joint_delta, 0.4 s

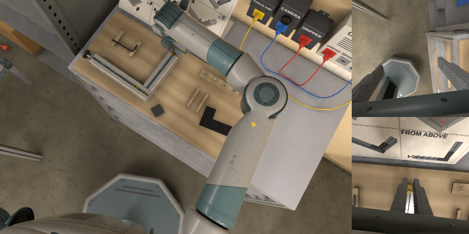R joints 95 22 -98 81 -93 84 -94, 723 -120 900, 14 -6 -99, -46 -89 -1, 14. L joints 90 64 -62 131 -71 111 -45, 421 332 1040, 0 0 -100, 91 -42 0, 128. Torso joints 639. Base. Camera 240 -182 1867, 24 2 -97, 15 -99 1

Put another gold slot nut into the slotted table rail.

R503504495522486495520486 B500500500
